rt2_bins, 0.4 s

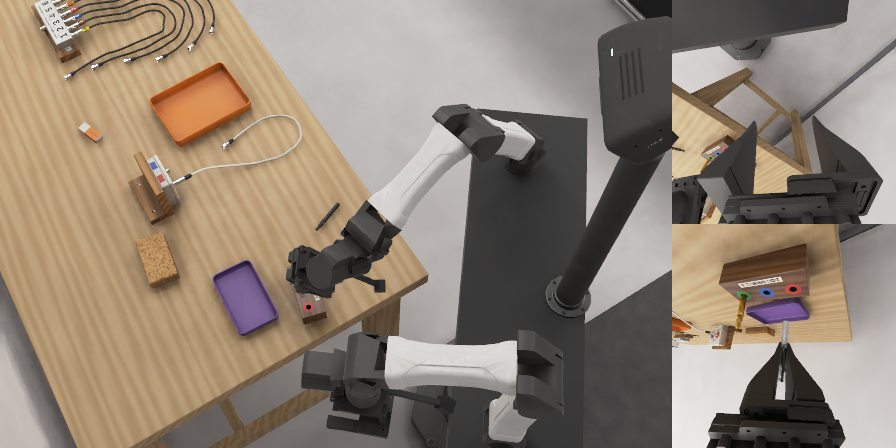R 471 75 118, 76 4 -64, -7 100 -1, 8. L 275 307 196, 4 -1 -100, 4 100 -1, 75. Camera 238 673 1577, 11 -45 -88, -99 -15 -5

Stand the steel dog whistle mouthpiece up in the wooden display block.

0 124 138 124 114 104 138 255 128 128 128 128 128 128 0
